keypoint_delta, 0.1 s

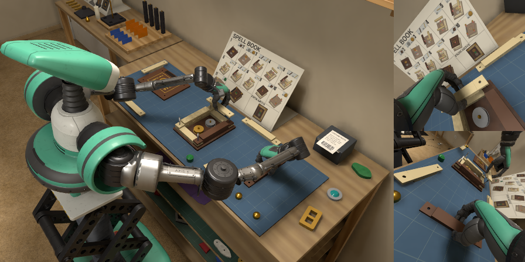R 266 1054 874, 0 100 0, -62 0 78, 27, tips 15 25 125, 24 67 125, 6 67 125, -10 40 66, -21 39 59. L 100 988 1178, -2 100 2, -77 -1 -64, 26, tips 15 -26 124, 24 -67 125, 6 -67 125, -10 -40 63, -21 -39 57. Base. Camera 1081, 0 70 72, 100 0 0

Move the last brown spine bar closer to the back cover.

R500501500498500503503500496t500503499i499500499m500500499r500500499l500500499 L502502500502499503495499497t500499500i500501500m500500500r500500500l500500500 B500500500
